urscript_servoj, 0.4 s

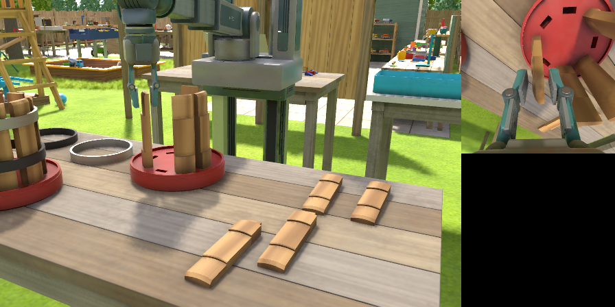R joints -7 96 117 121 0 -96 -37, 739 87 189, 0 0 -100, -70 71 0, 29. Torso joints 634. Base. Camera 1505 651 372, -86 -39 -32, -42 91 0
servoj([-0.1247, 1.6753, 0.117, 0.121, 0.0018, -1.6755, -0.6500])
rq_move(179)
set_torso([0.634])
set_base([0.000, 0.000, 0.0000])

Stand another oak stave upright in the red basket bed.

servoj([-0.1248, 1.7195, 0.119, 0.123, 0.0019, -1.7192, -0.6586])
rq_move(79)
